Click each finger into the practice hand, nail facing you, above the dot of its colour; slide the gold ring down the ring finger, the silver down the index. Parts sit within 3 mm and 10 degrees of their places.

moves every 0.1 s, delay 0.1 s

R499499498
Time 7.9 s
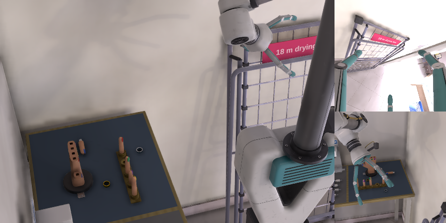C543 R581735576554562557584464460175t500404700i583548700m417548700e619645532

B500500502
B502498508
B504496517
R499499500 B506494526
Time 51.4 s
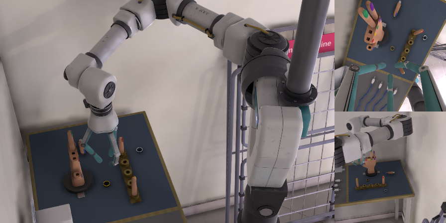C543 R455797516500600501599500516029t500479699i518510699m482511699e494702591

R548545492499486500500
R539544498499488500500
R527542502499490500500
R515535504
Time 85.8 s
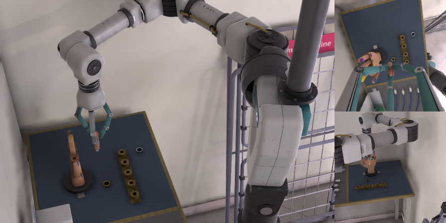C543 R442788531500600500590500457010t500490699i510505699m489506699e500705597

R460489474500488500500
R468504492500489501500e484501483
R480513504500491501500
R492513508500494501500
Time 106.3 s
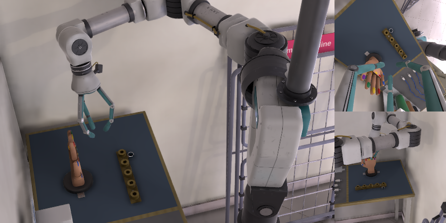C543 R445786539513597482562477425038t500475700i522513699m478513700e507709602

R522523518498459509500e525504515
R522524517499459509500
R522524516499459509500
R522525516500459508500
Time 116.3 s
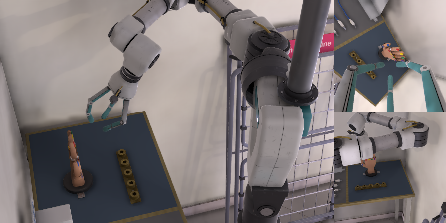C543 R449770531453588503442466574038t500474700i522513700m478513700e519701609

R501499498
hold
hold
hold
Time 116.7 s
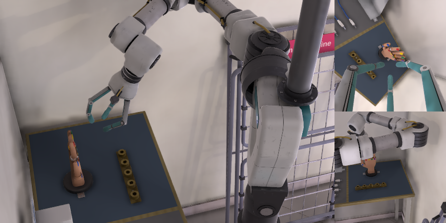C543 R449771531453588504442466574038t500474700i522513700m478513700e519701609

hold
hold
hold
hold
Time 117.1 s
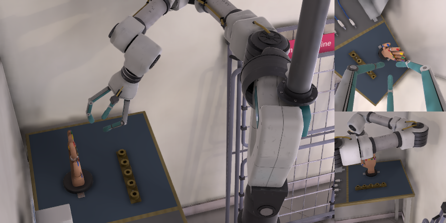C543 R449771531453588504442466574038t500474700i522513700m478513700e519701609

hold
hold
hold
hold
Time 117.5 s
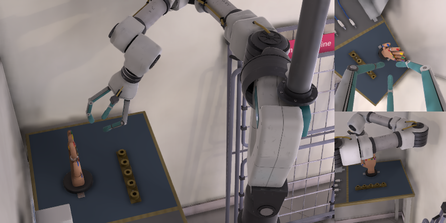C543 R449771531453588504442466574038t500474700i522513700m478513700e519701609

done
